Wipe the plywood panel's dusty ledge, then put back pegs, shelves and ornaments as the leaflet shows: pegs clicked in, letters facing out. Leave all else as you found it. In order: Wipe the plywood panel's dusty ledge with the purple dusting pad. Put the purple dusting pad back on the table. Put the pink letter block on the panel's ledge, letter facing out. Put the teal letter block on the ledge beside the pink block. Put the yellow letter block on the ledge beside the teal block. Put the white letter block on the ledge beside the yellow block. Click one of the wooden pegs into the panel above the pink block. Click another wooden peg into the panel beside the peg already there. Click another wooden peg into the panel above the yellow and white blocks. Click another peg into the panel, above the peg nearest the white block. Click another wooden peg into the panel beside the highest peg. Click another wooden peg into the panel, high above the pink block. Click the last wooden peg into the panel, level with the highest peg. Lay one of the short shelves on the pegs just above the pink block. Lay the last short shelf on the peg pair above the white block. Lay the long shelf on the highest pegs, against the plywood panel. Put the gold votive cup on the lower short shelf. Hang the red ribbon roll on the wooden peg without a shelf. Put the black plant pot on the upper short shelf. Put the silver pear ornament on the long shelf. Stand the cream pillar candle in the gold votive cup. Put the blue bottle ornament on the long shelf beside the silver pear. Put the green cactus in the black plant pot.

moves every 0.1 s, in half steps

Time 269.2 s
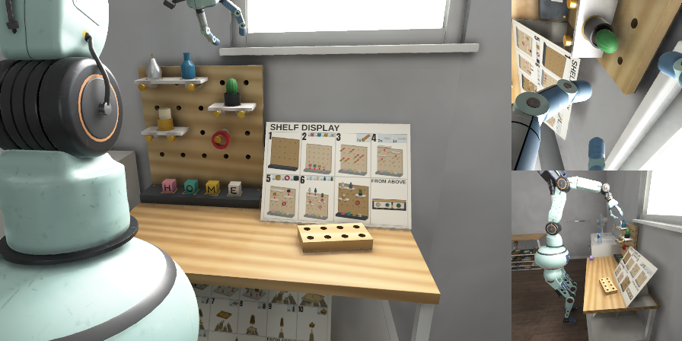C519 R475497510522588542541453578083t500483649i557533648m444532648e445431399

Rt500478506i504502500m497502500
Rt500481503i504502500m497502500
Rt500482502i504502500
Rt500482501i504502500m497502501
Rt500482500i504502500
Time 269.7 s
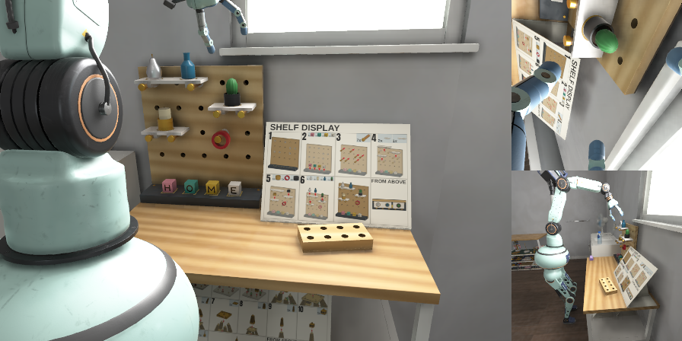C519 R475497510522588542541453578112t500452655i564536648m439535648e445431399

Rt500482498i504502499m497502500
Rt500482497i504503499m496502499
Rt500482496i504503499m495503499
Rt500483495
Rt500485495i503502499m497502500
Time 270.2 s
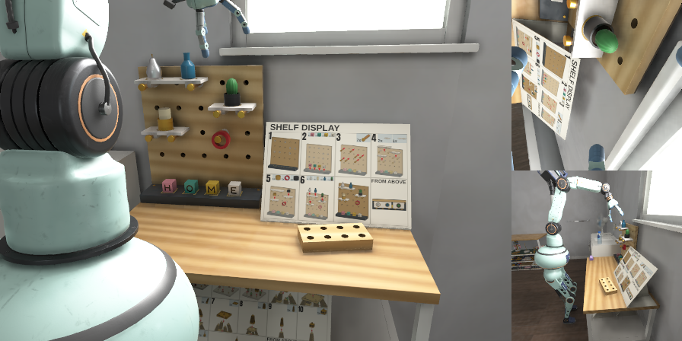C519 R475497510522588542541453578139t500425649i569540647m434538648e445431399

Rt500489496m497502499
Rt500494498m497502500
